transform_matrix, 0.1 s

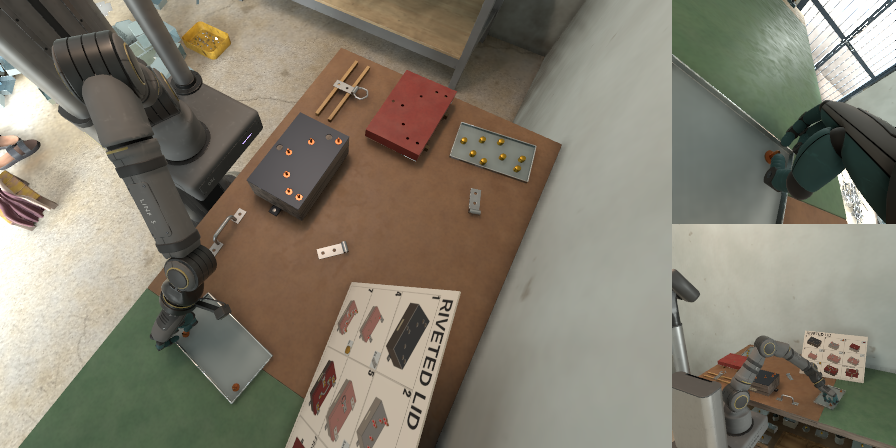R 387 -368 15, 1 -13 -99, -26 -96 12, 6, tips 14 26 90, 15 52 92, 6 36 62. Base. Camera 675 -208 702, -19 29 -94, 85 52 -1
matrix: 0.965 -0.262 0.006 0.387 -0.259 -0.957 -0.128 -0.368 0.039 0.122 -0.992 0.015; gripper: 0.006; thumb: 0.014 0.026 0.090; index: 0.015 0.052 0.092; middle: 0.006 0.036 0.062
base: 0.000 0.000 0.000

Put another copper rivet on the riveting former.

matrix: 0.965 -0.261 0.009 0.387 -0.258 -0.958 -0.128 -0.367 0.042 0.121 -0.992 0.006; gripper: 0.000; thumb: 0.014 0.030 0.091; index: 0.015 0.046 0.092; middle: 0.005 0.037 0.062
